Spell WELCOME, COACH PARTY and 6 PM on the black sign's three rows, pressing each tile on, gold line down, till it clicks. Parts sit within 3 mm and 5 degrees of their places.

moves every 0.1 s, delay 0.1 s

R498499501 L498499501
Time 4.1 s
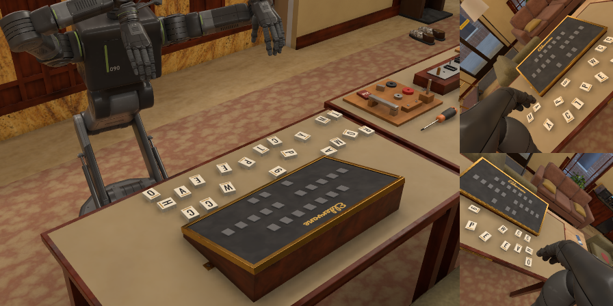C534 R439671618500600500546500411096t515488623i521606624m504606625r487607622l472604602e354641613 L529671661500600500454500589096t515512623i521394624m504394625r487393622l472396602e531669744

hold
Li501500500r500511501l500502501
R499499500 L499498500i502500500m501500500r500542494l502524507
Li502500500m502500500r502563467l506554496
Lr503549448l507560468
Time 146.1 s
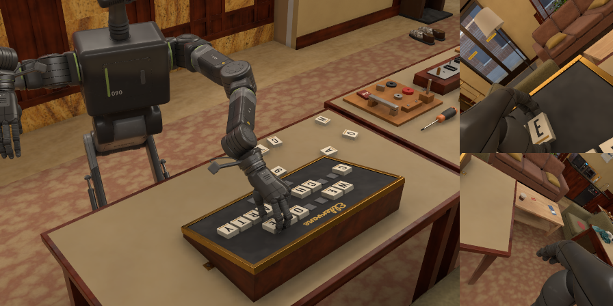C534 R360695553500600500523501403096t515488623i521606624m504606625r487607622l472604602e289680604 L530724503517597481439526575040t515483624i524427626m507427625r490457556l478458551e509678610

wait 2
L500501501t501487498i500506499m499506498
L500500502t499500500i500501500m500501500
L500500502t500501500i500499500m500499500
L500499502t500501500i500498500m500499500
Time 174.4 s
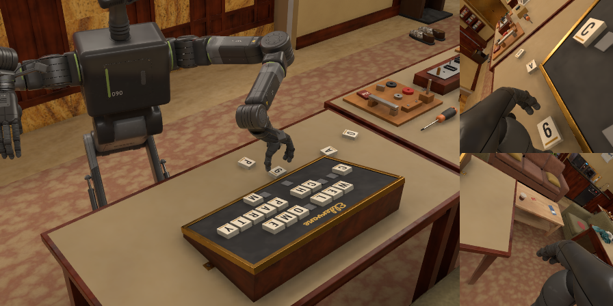C534 R360695552500600501523501403096t515488623i521606624m504606625r487607622l472604602e289680604 L540737591500600500425500434067t515494625i524412626m506412625r490459566l479461560e540669646

hold
L500507500t500496500i500504500m500505500
L500515500500499500500e499505496
L501517501t500496500i500504500m500505500e499505496
L500513501t500496500i500505500m500505500e499503497
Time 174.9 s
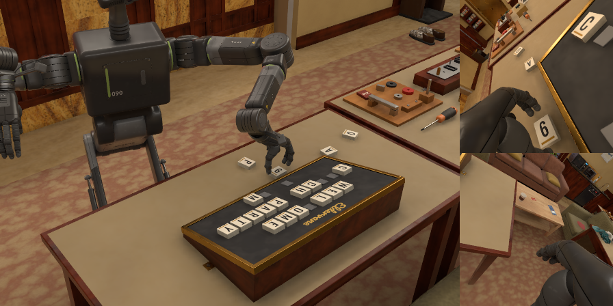C534 R360695552500600501523501403096t515488623i521606624m504606625r487607622l472604602e289680604 L540741590500600500426500433060t515491625i524416626m506417625r490459566l479461560e539670645

L500508501t500496500i500505500m500505500
L500504500t500496500i500505500m500505500
Lt500496500i500505500m500505500
L500500501t500496500i500505500m500505500
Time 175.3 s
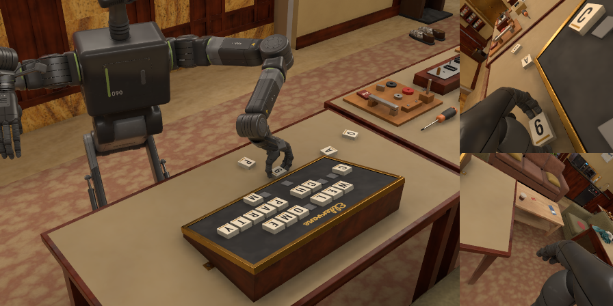C534 R360695552500600501523501403096t515488623i521606624m504606625r487607622l472604602e289680604 L540745590500600500426500433049t515486625i524422626m506423625r490459566l479461560e539671644

Lt500496500i500506500m500505500
Lt500500499i500506500m500501500
Lt500499500i499501500m500501500
Lt500490499i499503499m500504499r500500499l500500499
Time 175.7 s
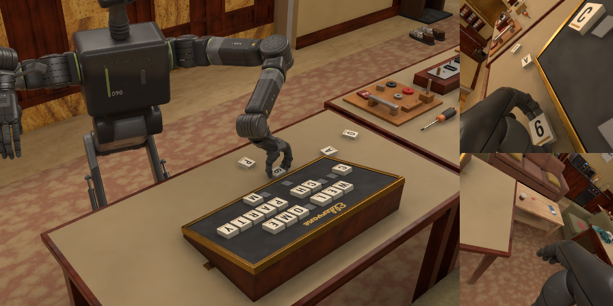C534 R360695552500600501523501403096t515488623i521606624m504606625r487607622l472604602e289680604 L540745590500600500426500433044t515486624i524427626m506426626r490459566l479461560e539671644

Lt501480497i499507498m500509497r500500497l501500497
Lt502475495i499511497m500511496
Lt502477495r500500497l501499497
L500494501500501500500t502476495i499512498m499512497r500500497
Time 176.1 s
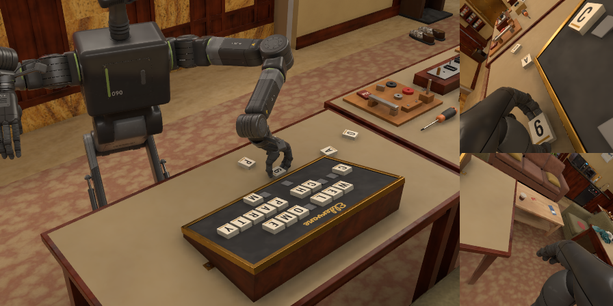C534 R360695552500600501523501403096t515488623i521606624m504606625r487607622l472604602e289680604 L540745590500600500426500433041t515483624i524427625m506427625r490460563l479461557e539671644

L500485501500502500500l500500498
L500477499499510499500r500500497l500500498
L500474496497523497500
L500475492496534495500r500499497l500499498
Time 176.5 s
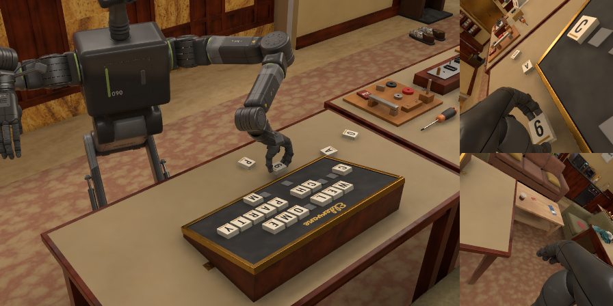C534 R360695552500600501523501403096t515488623i521606624m504606625r487607622l472604602e289680604 L540738590501600499420500441041t515483624i524427625m506428625r490460560l479460554e540669646

L500477488497538494500e505486521
L501479484497539494500e504487520
L501482481498538493500r500499498l500499499
L502485479498537493500
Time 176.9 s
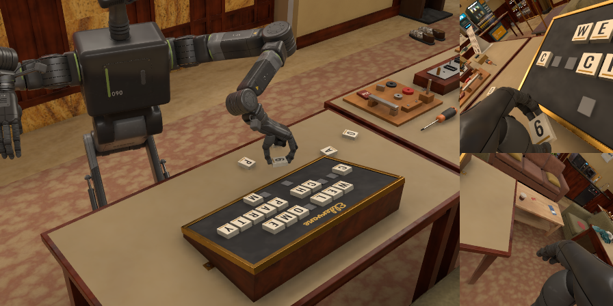C534 R360695552500600501523501403096t515488623i521606624m504606625r487607622l472604602e289680604 L540730584507600493401506490041t515483624i524428625m506428625r490459558l478459552e541663654

L502488477499538492500
L503491475499538491500e505501517
L503495475500538491500e506506517
L503500476500536491500e507514515
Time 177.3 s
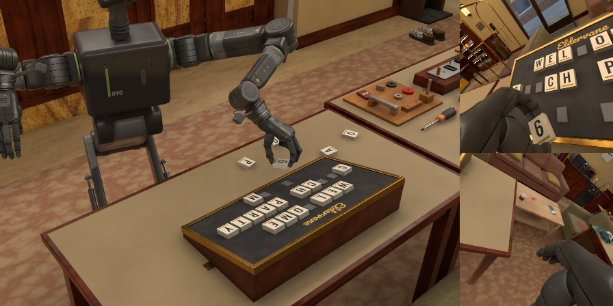C534 R360695552500600501523501403096t515488623i521606624m504606625r487607622l472604602e289680604 L541725574513598487411518542041t515483624i524428625m506428625r490458556l478459551e543663661

L504505479500533491500
L504509484500525493500
L504512489500514496500
L503511493500505499500
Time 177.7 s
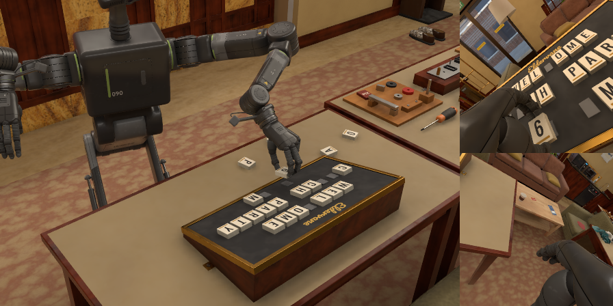C534 R361695552500600500523501403096t515488623i521606624m504606625r487607622l472604602e289680604 L543728565517597482438525574041t515483624i524428625m506428625r490458556l478459551e546668665

hold
hold
hold
L501503500
L502507499
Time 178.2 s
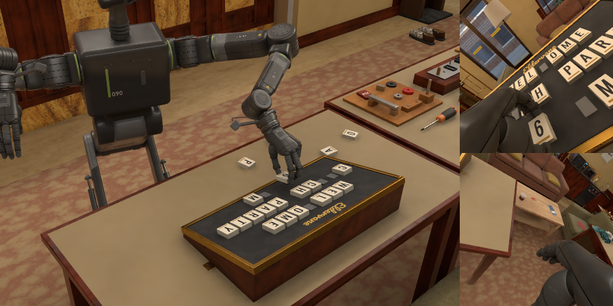C534 R360695552500600501523501403096t515488623i521606624m504606625r487607622l472604602e289680604 L543730564517597481440526575041t515483624i524428625m506428625r490458556l478459551e546669664

L502509499
L501508499
L501506499
L501504499
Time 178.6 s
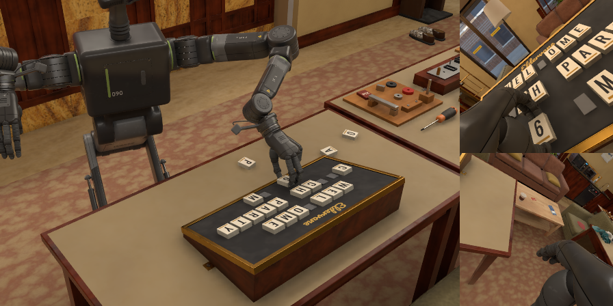C534 R360695552500600501523501403096t515488623i521606624m504606625r487607622l472604602e289680604 L544733563517597481439525575041t515483624i524428625m506428625r490458556l478459551e546670663

hold
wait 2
L500501501t501487498i499506499m500506498
L500499501t501500500i500500501m500501500
L500498501t500501500i500499500m500499500
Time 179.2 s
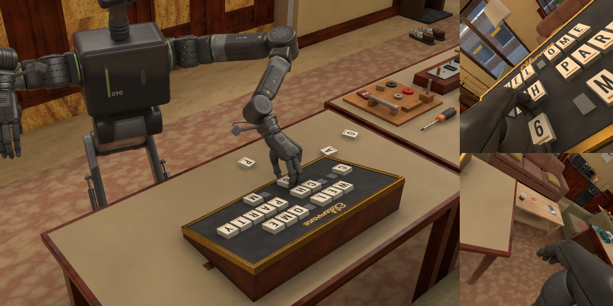C534 R360695553500600500523501403096t515488623i521606624m504606625r487607622l472604602e289680604 L544734563517597481439526575041t515483624i524427625m506428625r490458556l478459551e546671663

Lt500501500i500499500m500499500
Lt500501500i500498500m500498500
L500497501t500502500i500497500m500497500
L499491503t500508500i500491500m500491500r500501504l500501502
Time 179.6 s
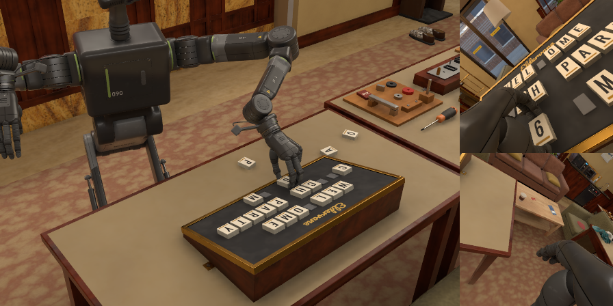C534 R360695552500600501523501403096t515488623i521606624m504606625r487607622l472604602e289680604 L544733563517597481439526575045t515486624i524425626m506426626r490458556l478459551e546671663

L497485505t500510500i500488500m500488500l501503503e501493505
L492488511503500502500t500506500r500503504l501502505e499492507
L487496517505500505500r500501505e500494508
L485504520506500507500
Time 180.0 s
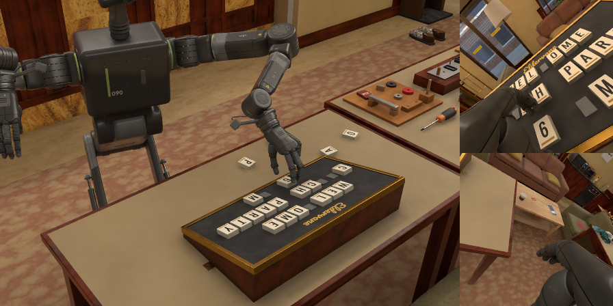C534 R360695552500600500523501403096t515488623i521606624m504606625r487607622l472604602e289680604 L542729565516597482439524576066t515494625i524414626m506414626r490460560l479461555e546668665

L487507518506500507500r500499503l500500502
L493510510504500505500r500500502
L499513502l500500502
L502516498r500500501
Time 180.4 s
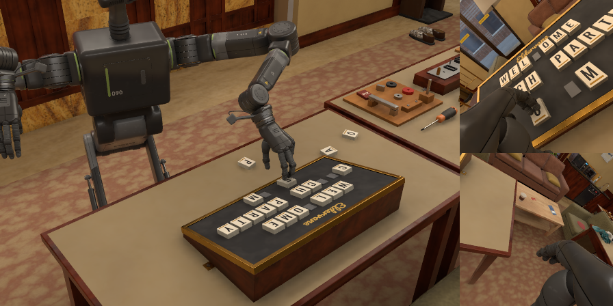C534 R360695553500600501523501403096t515488623i521606624m504606625r487607622l472604602e289680604 L537732572508599489437513577067t515495624i524413626m506413626r490460565l479461558e546669668

L503522497i500499499m501499500
L503523498
Lm502497501
Li501497501
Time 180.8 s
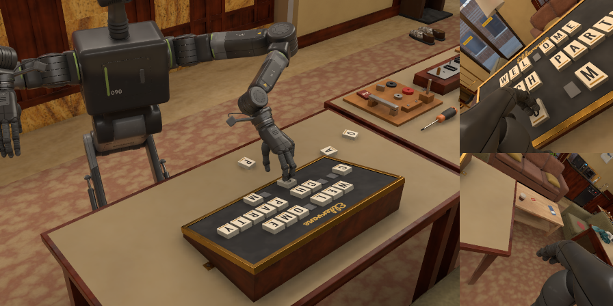C534 R360695553500600500523500403096t515488623i521606624m504606625r487607622l472604602e289680604 L538733571510598486438517576065t515495625i523415624m505415624r491460566l479461559e546670668

Li502496501m502495502
hold
L501514502i502494502m501494503
Re499502502 L499501504m501494503e499493501
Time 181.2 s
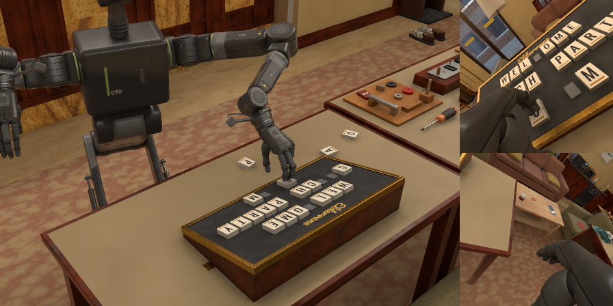C534 R360695553500600500523500403096t515488623i521606624m504606625r487607622l472604602e289680603 L538733571510598485438518576064t515495625i523416624m506415624r491460566l479461559e546670668

L496491509506500503500i502494501m501494503
L490482515505498503500
L482479527504495504500i500501499m499500500
L474486539504492504500i499503499m499503498
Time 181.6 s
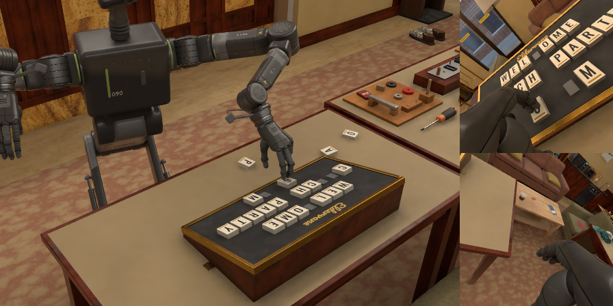C534 R361695552499600501523501403096t515488623i521606624m504606625r487607622l472604602e289680604 L536730574508599490436513576071t515495625i525409626m508408627r491460566l479461559e546668670

L471498545504491504500m499504498e501498516
L470506546504491504500
L472513542504492504500
L476521537504492503500
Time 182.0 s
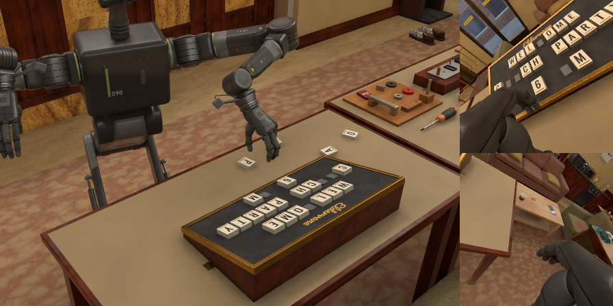C534 R360695553500600500523500403096t515488623i521606624m504606625r487607622l472604602e289680604 L524728591503600495427506569068t515495625i524412625m506412625r491460566l479461559e547668677

L482523527503494502500
L490520516
L496512506501499501500
L500506502
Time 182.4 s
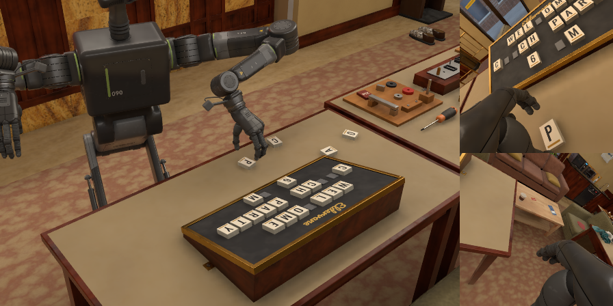C534 R360695553500600500523501403096t515488623i521606624m504606625r487607622l472604602e289680604 L516736603501600499422501563067t515495625i524412625m506412625r491460566l479461559e547671678

hold
hold
L500499500
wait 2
L500500499
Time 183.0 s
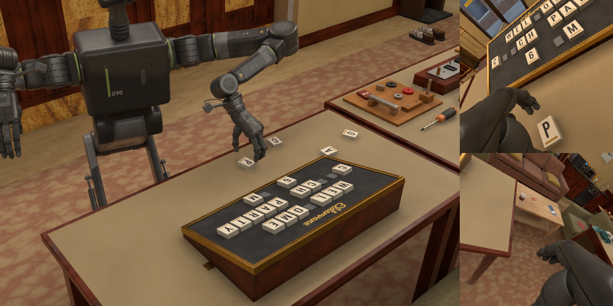C534 R360695553500600500523501403096t515488623i521606624m504606625r487607622l472604602e289680604 L516737603500600499422500562067t515495625i524412625m506412625r491460566l479461559e548671678

hold
hold
L500499500
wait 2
L501508500t500496500i500506500m500505500
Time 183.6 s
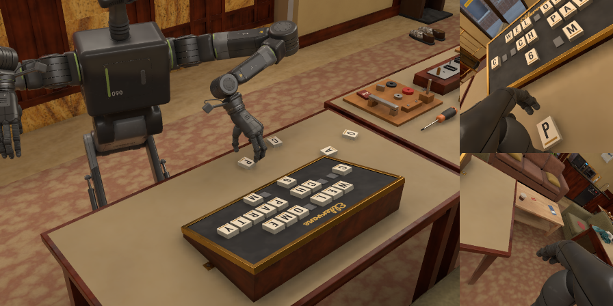C534 R360695553500600500523501403096t515488623i521606624m504606625r487607622l472604602e289680604 L516737603500600499422500562067t515495625i524412625m506412625r491460566l479461559e548671677

L501516500501500500500
L501517500t500496500i500505500m500505500
L500513500t500496500i500505500m500505500
L500508500t500496500i500505500m500505500e500509498
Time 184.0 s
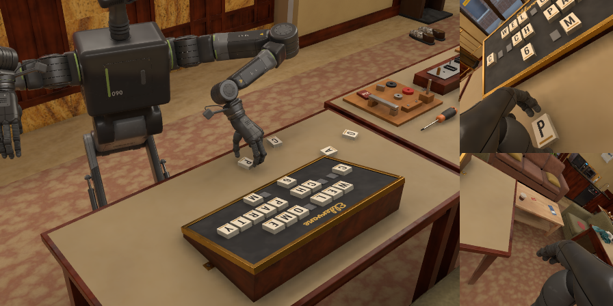C534 R360695552500600500523501403096t515488623i521606624m504606625r487607622l472604602e289680604 L516743603500600500422500562058t515491625i524418625m506418625r491460566l479461559e548673676

L500504500t500496500i500505500m500505500e501508500
Lt500496500i500505500m500505500e500506500
Lt500496500i500505500m500505500
L500500501t500496500i500505500m500505500
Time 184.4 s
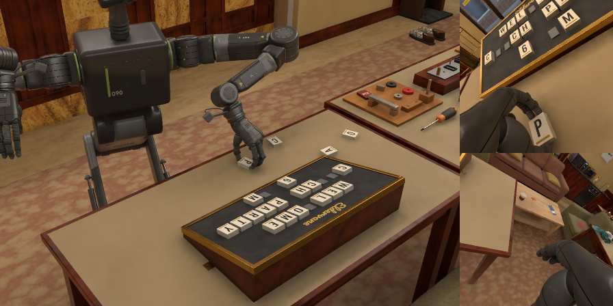C534 R360695553500600500523501403096t515488623i521606624m504606625r487607622l472604602e289680604 L516745603500600500422500562046t515486625i524425625m506425625r491460566l479461559e548675675

Lt500501500i500505500m500505500
Lt500495500i500501500m500501500
Lt501485498i499504499m500504498r500499498l500499498
L500500500t502476495i499508498m500508497r500500497l501500497
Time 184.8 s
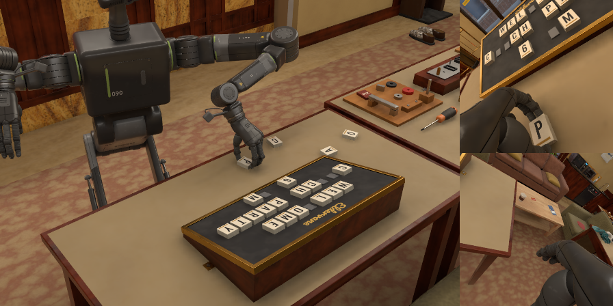C534 R360695553500600500523501403096t515488623i521606624m504606625r487607622l472604602e289680604 L516745603500600500422500562043t515485625i524427625m506427626r491460566l479461559e548676676

Lt502476495i499511498m500510497l501499497
Lt501476494i499513497m499513496r500500497l501499498
L500494500t501477495r499500497l500500498
L500486500l500500498
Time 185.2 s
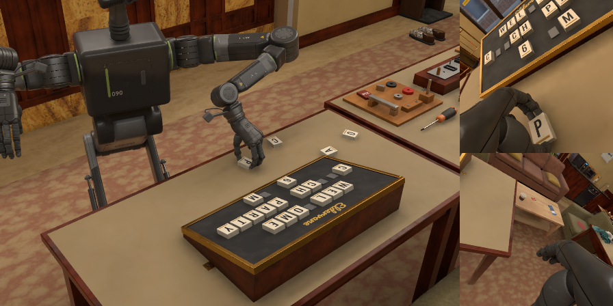C534 R360695553500600500523501403096t515488623i521606624m504606625r487607622l472604602e289680604 L516745603500600500422500562041t515483624i524427625m506427625r491460562l479460556e548676675

L502477491498501499500r500500497l500500498
L505471475497504497500
L507471460495506495500t502476495r500499497l500499498e495485479
L508475452495506494500e495484473
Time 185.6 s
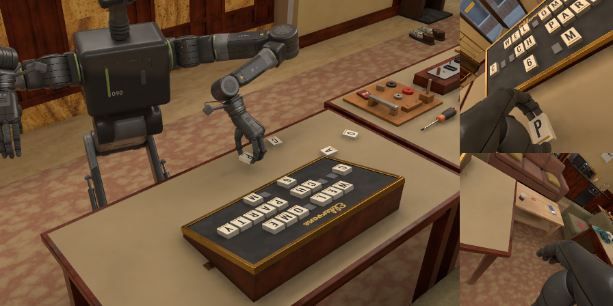C534 R360695553500600500523500403096t515488623i521606624m504606625r487607622l472604602e289680604 L517735596502600497424504565040t515483624i524427625m506427625r490460559l479460553e548673675

L508481449494506494500e494487471
L509484448494506495500r500499499l500499499e492492469
L509488448494506495500e491493469
L510491447495506494500
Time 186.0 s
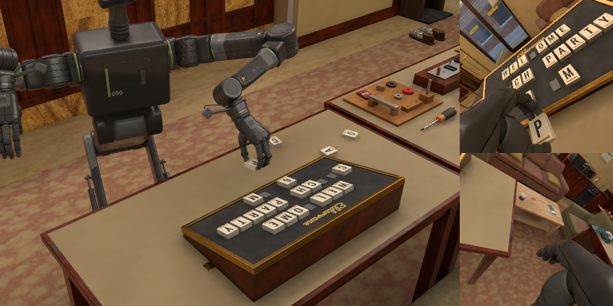C534 R360695552500600501523501403096t515488623i521606624m504606625r487607622l472604602e289680604 L521728575510599489430514570040t515483624i524427625m506427625r490459557l478458552e545668663

L510496449495505494500t501476495m500512497r499499499
L510502453495505495500
L509507464496504496500
L506510479e495505486
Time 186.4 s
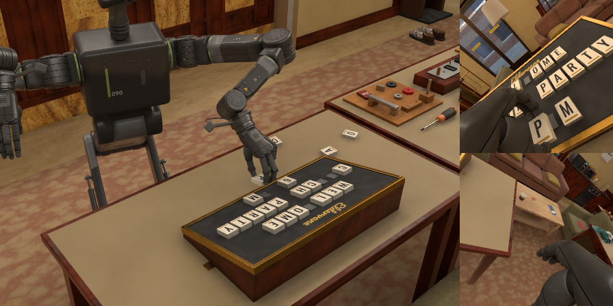C534 R360695552500600501523501403096t515488623i521606624m504606625r487607622l472604602e289680604 L525727554516597483437523574041t515483624i524427625m506427625r490458556l478458551e541668650

L504509491498501499500e497501493
Le499500498
hold
hold
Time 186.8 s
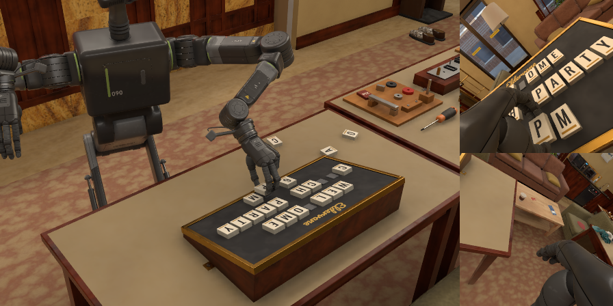C534 R360695552500600501523501403096t515488623i521606624m504606625r487607622l472604602e289680604 L527730550517597481439526575041t515483624i524427625m506427625r489458556l478458551e539669646

hold
hold
hold
L500499502
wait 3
L501503501501499499500
L501507501501499498500
L501509500
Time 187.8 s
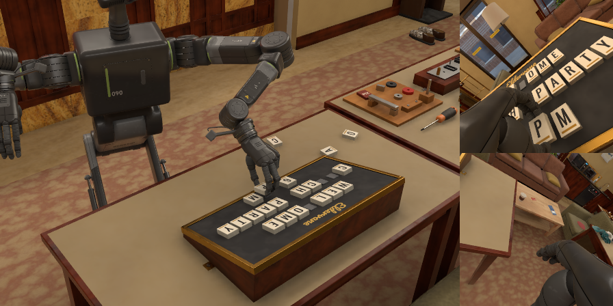C534 R360695552500600501523501403096t515488623i521606624m504606625r487607622l472604602e289680604 L527730550518597481439526574041t515483624i524427625m506427625r489458556l478458551e539669646

L502507499
L502505499
L501505500
hold
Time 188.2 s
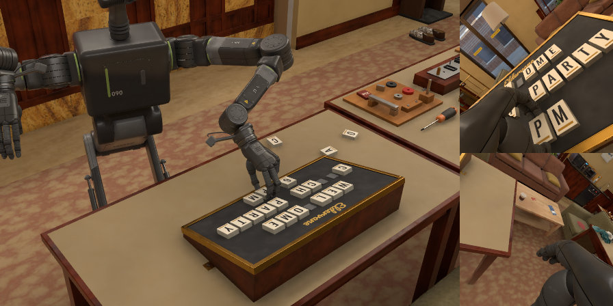C534 R360695552500600501523501403096t515488623i521606624m504606625r487607622l472604602e289680604 L527734550519596482439526574040t515483624i524428625m506427625r489458556l478458551e539670644

L501503501
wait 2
L501501501t501488498i499506499m500506498
L501499502t501500500i500501500m500501500
Lt500501500i500499500m500499500
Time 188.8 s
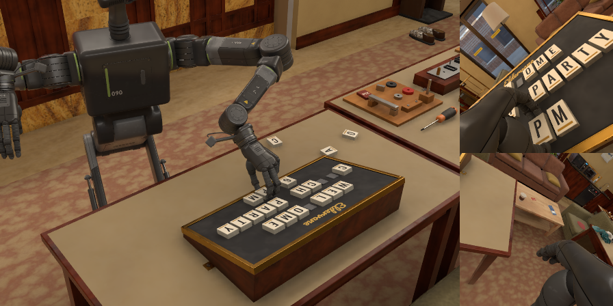C534 R360695552500600501523501403096t515488623i521606624m504606625r487607622l472604602e289680604 L527733550519596481439526574041t514484624i524427625m506427625r489458556l478458551e539671644

L500499502t500501500i500498500m500498500
Lt499501500i500498500m500498500
L500497502t499502500i500498500m500498500
L499491502t500507500i500492500m500491500r500500503l501502502
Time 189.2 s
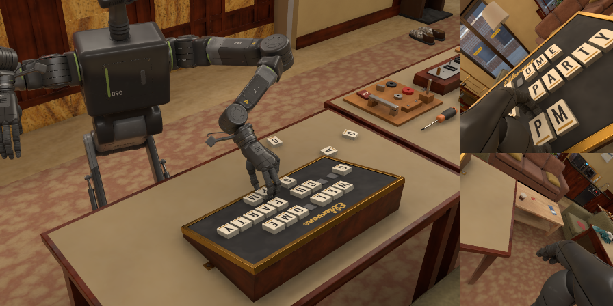C534 R360695552500600501523501403096t515488623i521606624m504606625r487607622l472604602e289680604 L527733550519596482439526574046t515486624i524425625m506424626r489458556l478458551e539671645

L497485505501500500500t500509500i500488500m500488500r500501504l500501503
L492487511503500503500r500502507l501502505
L488494517505501506500t500503500l500501504
L486503520506501508500r500500503l500500503
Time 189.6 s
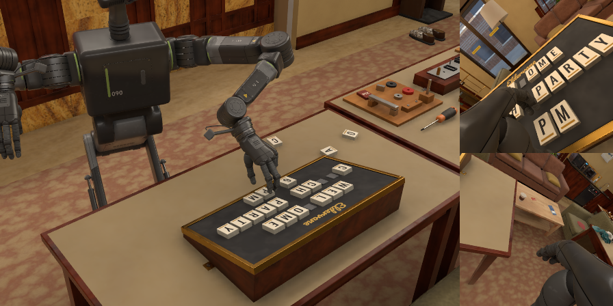C534 R360695552500600501523501403096t515488623i521606624m504606625r487607622l472604602e289680604 L525729553517597484438523575066t514494625i524413625m506413626r490460562l478460556e540669646

L487507519505501508500r500500502l500500502e503498508
L493510511504501505500r500500502
L499512503l501500501
L503516498r500500501l501500501
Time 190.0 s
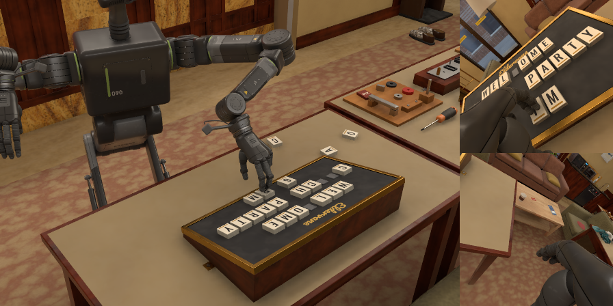C534 R360695552500600501523501403096t515488623i521606624m504606625r487607622l472604602e289680604 L521732559508599490438513577067t514494624i524413625m506413625r490460565l478460558e541668649

L504522498
L504522498
Li500497501m501497501
hold
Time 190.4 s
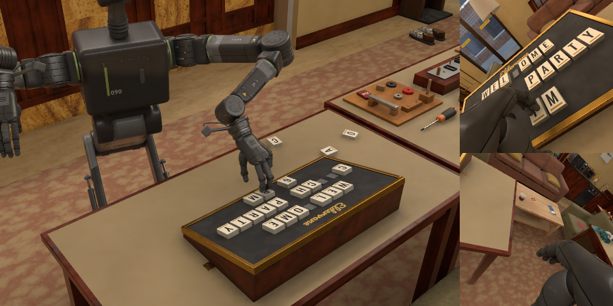C534 R360695553500600500523500403096t515488623i521606624m504606625r487607622l472604602e289680604 L521733558510599486438517577065t514494625i523415625m506415624r490460566l479461559e541670649

L503520500505500503500i501496501m501496502
Li501495501m501495502
L502514502i501494501m501494502
L500502504i502493501
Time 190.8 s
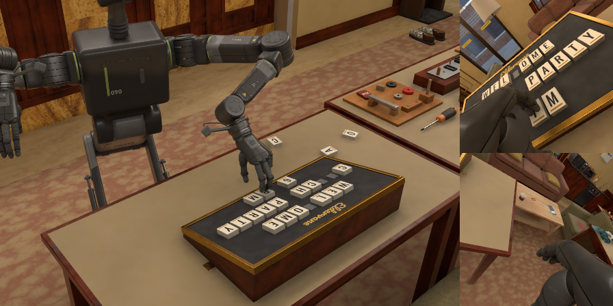C534 R360695553500600500523500403096t515488623i521606624m504606625r487607622l472604602e289680603 L521733558510598485438518576064t514494625i523415625m506415624r490460566l479461559e541670649

L501491511m501494502
L503483521504501503500m501496501e506488521
L506480535503502502500i500501500m501500500
L510485549503503502500i499503499m500503499
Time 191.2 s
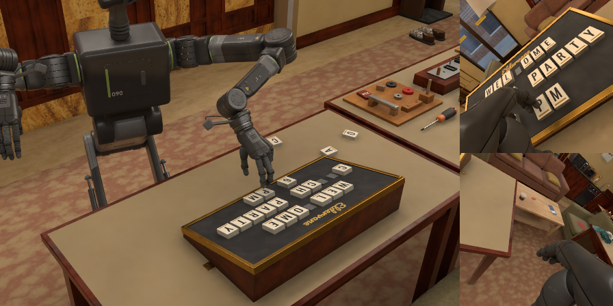C534 R361695552500600501523501403096t515488623i521606624m504606625r487607622l472604602e289680604 L521729563507599490438512578071t514494625i525409626m507408626r490460566l479460559e542668653

L514493558503504502500
L516498559503504502500
L517501558503504501500m499501500
L517502558503504501500
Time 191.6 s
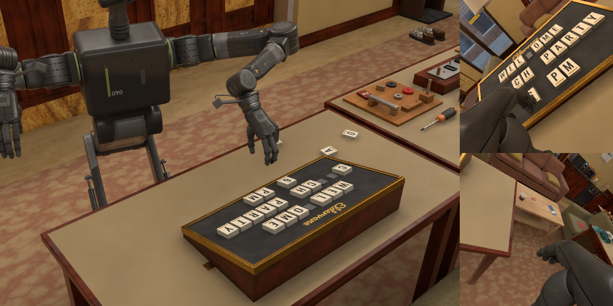C534 R360695553500600500523501403096t515488623i521606624m504606625r487607622l472604602e289680604 L526726587505600494442508581068t514494625i524412625m507411626r490460566l479460559e547671676

L517503557503503502500
L516504557503503502500
L517506557502504501500e477538567
L517509557502504501500e469544565
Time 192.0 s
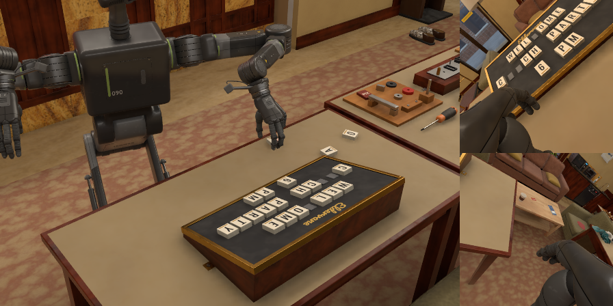C534 R360695553500600501523501403096t515488623i521606624m504606625r487607622l472604602e289680604 L533728610503600497446504584067t514494625i524412625m506412626r490460566l479460559e545683704

L516513554503503502500
L514515548503503502500
L511517537
L507515522
